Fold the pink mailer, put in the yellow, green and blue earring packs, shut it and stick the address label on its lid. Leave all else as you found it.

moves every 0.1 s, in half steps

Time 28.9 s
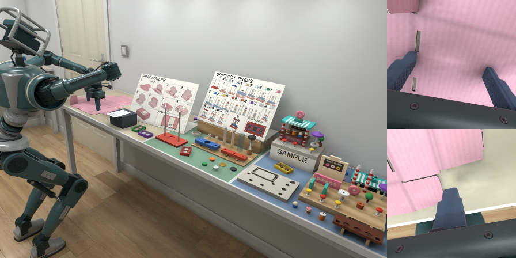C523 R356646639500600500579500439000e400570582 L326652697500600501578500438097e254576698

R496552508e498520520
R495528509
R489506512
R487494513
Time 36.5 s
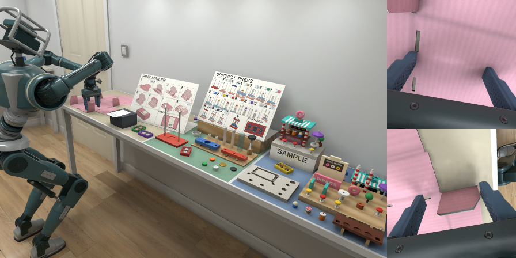C523 R344645652500600500439499421079e385559598 L326652697500600501578500438096e254576698

R517486525
R520474528502500499500
R522470531
R526474535
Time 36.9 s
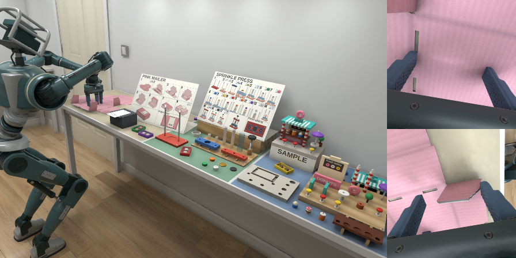C523 R347639656499600499439499421080e385559597 L326652697501600501579500438096e255576698

R529480539
R530486540
R534496545e492504512
R535506546
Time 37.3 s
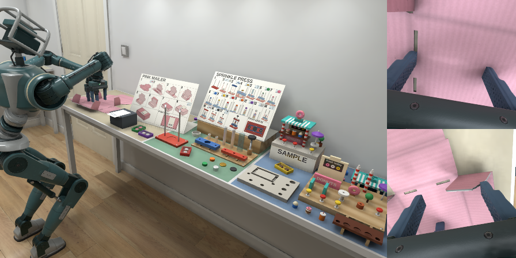C523 R351634663498600498439497421080e384560599 L327652697501600502579500439096e255576698

R536518548
R537528545
R525534531
R513532516
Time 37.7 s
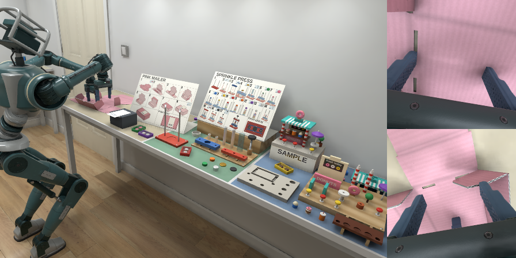C523 R356634670498600499439498421078e383563603 L327652697501600501579500439096e255576698

hold
hold
R508530509502496496495
R511530517502494496490
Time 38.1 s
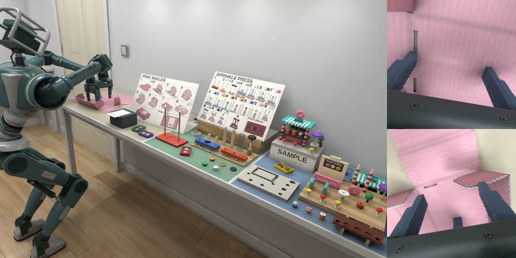C523 R357634671498600498440497420075e382563603 L327652697501600502579500439096e255576698

R514528520503494495500
R514524520505492496495
R514520520503492497500
R512516521503494497500 L493528498497504503490
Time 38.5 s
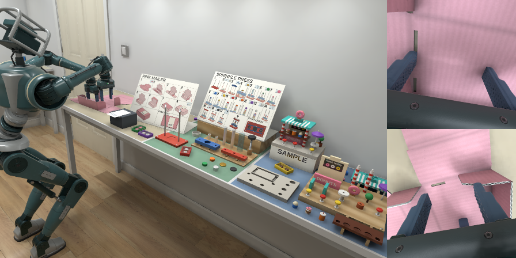C523 R359637675499600499444498418063e381566606 L327652697501600501579500439096e255576698

R509518514503496497500 L490494500
R503520507 L485454504498502501500
R498516501 L485410507500494500500e474458493
R498516504 L482398497502488499500e470448488
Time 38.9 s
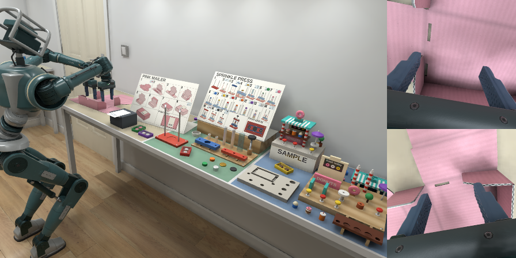C523 R360638676499600499445499417063e381567606 L323639697500600500581500441086e251572697

R497516505 L475430469509490492500e457454488
L472466440520496486510
L483492421525500483500
L497506417525500483500
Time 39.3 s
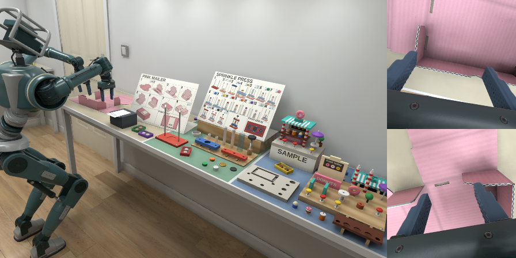C523 R360638676499600499445499417063e381567607 L319632684511598516582500443096e243563694

L508516437518500488500
L514524463509500492500
L511536486503500497500
L505544496
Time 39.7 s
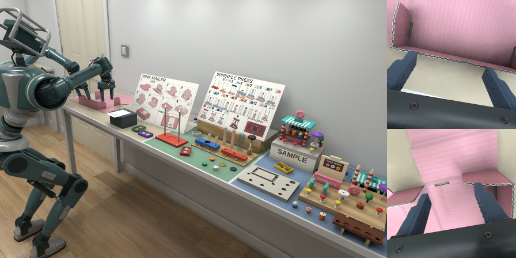C523 R360638676499600499445499417063e380567607 L322636676516596523582500443096e248562693

L501532502
R501508504503500500506
R513476516
R525446528502500499513
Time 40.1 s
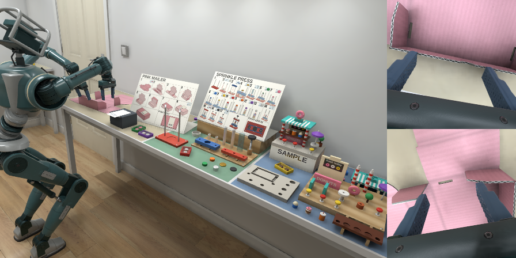C523 R362634678500600499445499416073e380567607 L322637676517596524582500443096e248562694

R542462548
R556504566
R553548565
R537588549
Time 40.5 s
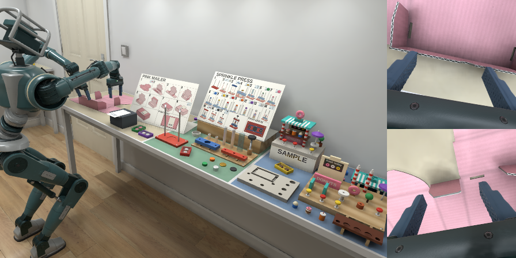C523 R372637691500600500445500416077e373574615 L322637676517595524582500443096e248562694

R519588526
R501548502
R491510486
R488498482e519472482
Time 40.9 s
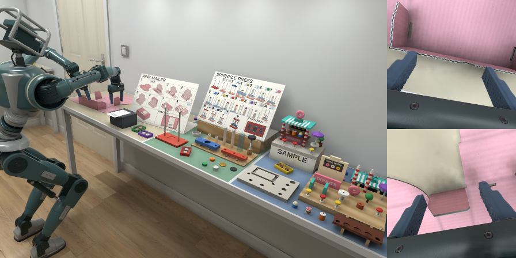C523 R371645690500600500445500416077e373581617 L322637676517595524582500443096e248562694

R486490480
R485480479
R480476475
R475478472
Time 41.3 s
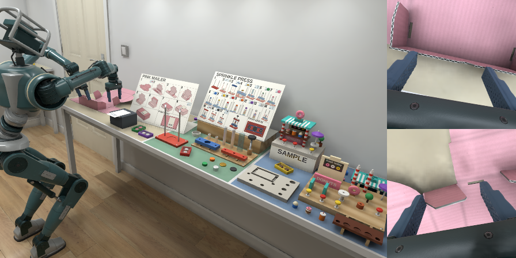C523 R369639686501600502445503417079e377573613 L322637676517596524582500442095e248562694

R472484466
R471490464
R470498463
R469506461
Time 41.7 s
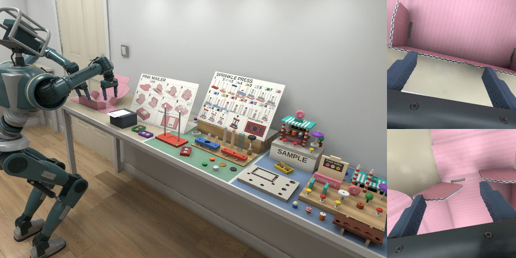C523 R364635679502600503445503417078e380567607 L322637676517596524582499442095e248562694

R469512458
R469522458
R476524468
R487522484
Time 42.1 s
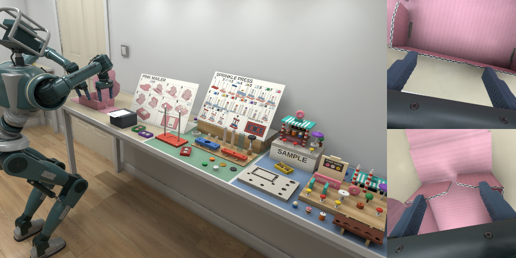C523 R358636672502600502445503417077e383564603 L322637676518595524582499442095e248562694

hold
hold
R500516500495502504492
R501516502495502504483
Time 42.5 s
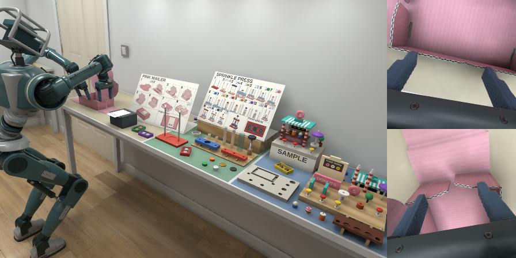C523 R358636671501600501444501417069e383564603 L322637676518595524582499442095e248562694

R501514502495502504500
R501514504497504503500
R500520503
R501526502 L498522504495496504494
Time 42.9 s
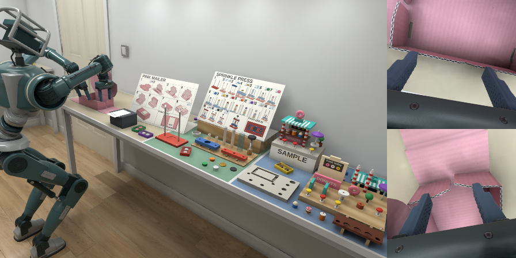C523 R358637672500600501443501418060e383564603 L322637676518595524582500442095e248562694

L492492509494496505500
L485462517492498506482e472484494
R498526504 L483456524492500506500
R497526505 L479476525492500506483
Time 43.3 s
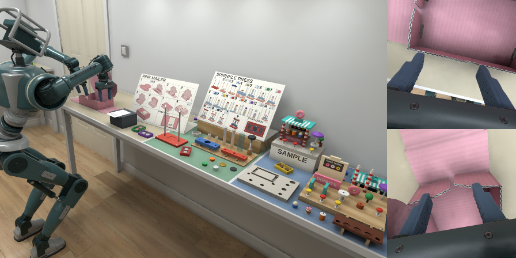C523 R358637672501600501442501418059e383564603 L318630679513597520582500443072e243560693

L477494529492500506500
R497526505 L476498530492500506483
L474498529491500508500
L476498530489502506483
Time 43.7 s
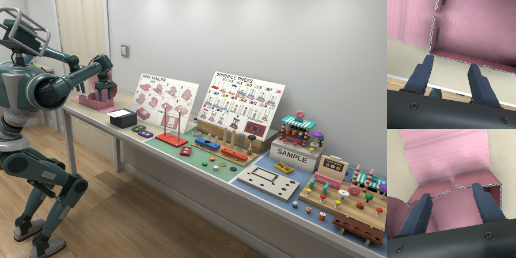C523 R357637672501600501442501418059e382564604 L312629685509599513582500443047e237563694

L477498529491502505500
L477498529492500506482
L477498529492500506500
L474500529492500506483
